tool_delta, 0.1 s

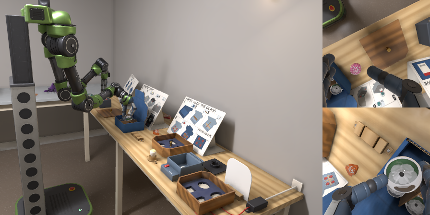R -172 584 1692, 38 89 -24, -84 45 32, 48, tips 0 10 134, 12 75 146, -12 75 146. L -430 463 1976, 0 98 18, 0 -18 98, 53, tips 0 -5 137, 12 -75 145, -12 -76 145. Base. Camera 714, 2 29 96, 100 -6 0

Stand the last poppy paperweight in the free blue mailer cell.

R489508493500500499485t500512490i500485505m500485504 L500500500500500500501t500500500i500500500m500500500 B500500500
